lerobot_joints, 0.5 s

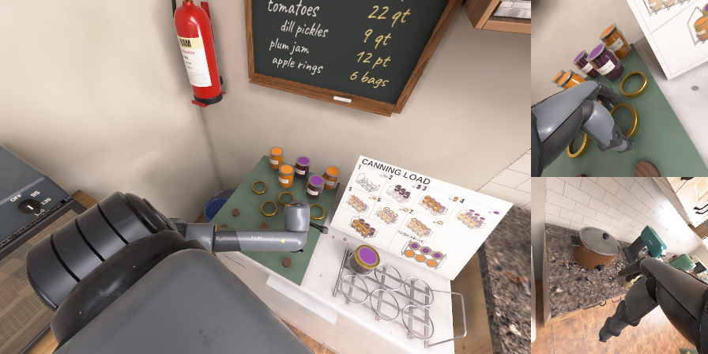R joints 75 134 -76 115 -90 57 -140, 429 -500 443, 2 -1 -100, 82 -57 2, 96, tips 17 -13 122, 29 106 123, 6 107 125, -18 107 121. L joints 5 34 -45 100 -9 -69 79, 500 205 30, -1 1 -100, -91 -41 1, 66, tips 17 -6 124, 27 -88 125, 6 -89 124, -13 -40 63. Torso joints 838. Base. Camera 110 50 740, 51 43 -75, 65 -76 0
{"right_j1.pos": 75.1, "right_j2.pos": 134.3, "right_j3.pos": -76.1, "right_j4.pos": 114.9, "right_j5.pos": -90.2, "right_j6.pos": 57.0, "right_j7.pos": -139.6, "right_grip.pos": 100, "right_thumb_x.pos": 16.8, "right_thumb_y.pos": -12.7, "right_thumb_z.pos": 121.9, "right_index_x.pos": 29.1, "right_index_y.pos": 106.0, "right_index_z.pos": 123.5, "right_middle_x.pos": 5.6, "right_middle_y.pos": 107.0, "right_middle_z.pos": 124.6, "right_ring_x.pos": -18.0, "right_ring_y.pos": 106.8, "right_ring_z.pos": 121.1, "left_j1.pos": 4.7, "left_j2.pos": 34.3, "left_j3.pos": -45.0, "left_j4.pos": 99.7, "left_j5.pos": -9.4, "left_j6.pos": -68.6, "left_j7.pos": 79.3, "left_grip.pos": 69, "left_thumb_x.pos": 16.7, "left_thumb_y.pos": -6.1, "left_thumb_z.pos": 123.7, "left_index_x.pos": 27.3, "left_index_y.pos": -88.3, "left_index_z.pos": 124.9, "left_middle_x.pos": 5.6, "left_middle_y.pos": -88.7, "left_middle_z.pos": 124.4, "left_ring_x.pos": -13.2, "left_ring_y.pos": -40.1, "left_ring_z.pos": 62.8, "t1.pos": 837.7, "forward.pos": 0.0, "left.pos": 0.0, "turn_left.pos": 0.0}

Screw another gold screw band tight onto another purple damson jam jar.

{"right_j1.pos": 75.1, "right_j2.pos": 134.3, "right_j3.pos": -76.1, "right_j4.pos": 114.9, "right_j5.pos": -90.2, "right_j6.pos": 57.0, "right_j7.pos": -139.6, "right_grip.pos": 100, "right_thumb_x.pos": 16.8, "right_thumb_y.pos": -12.7, "right_thumb_z.pos": 121.9, "right_index_x.pos": 29.1, "right_index_y.pos": 105.9, "right_index_z.pos": 123.5, "right_middle_x.pos": 5.6, "right_middle_y.pos": 107.0, "right_middle_z.pos": 124.6, "right_ring_x.pos": -18.0, "right_ring_y.pos": 106.8, "right_ring_z.pos": 121.1, "left_j1.pos": 11.8, "left_j2.pos": 32.3, "left_j3.pos": -39.2, "left_j4.pos": 101.2, "left_j5.pos": -3.9, "left_j6.pos": -81.6, "left_j7.pos": 79.0, "left_grip.pos": 54, "left_thumb_x.pos": 17.9, "left_thumb_y.pos": -20.6, "left_thumb_z.pos": 123.6, "left_index_x.pos": 26.4, "left_index_y.pos": -80.6, "left_index_z.pos": 124.9, "left_middle_x.pos": 5.6, "left_middle_y.pos": -79.9, "left_middle_z.pos": 124.1, "left_ring_x.pos": -13.2, "left_ring_y.pos": -41.1, "left_ring_z.pos": 57.9, "t1.pos": 837.8, "forward.pos": 0.0, "left.pos": 0.0, "turn_left.pos": 0.0}
